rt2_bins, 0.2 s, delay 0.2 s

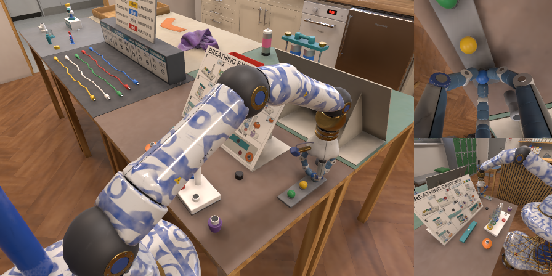R 666 -6 29, 0 0 -100, 77 64 0, 18, tips 0 -17 146, 14 8 146, -15 9 146. Base. Camera 44 -307 658, 47 64 -61, 79 -61 -3

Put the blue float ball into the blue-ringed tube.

0 126 129 142 128 128 128 249 128 128 128 128 128 128 128 128 128 128 128 128
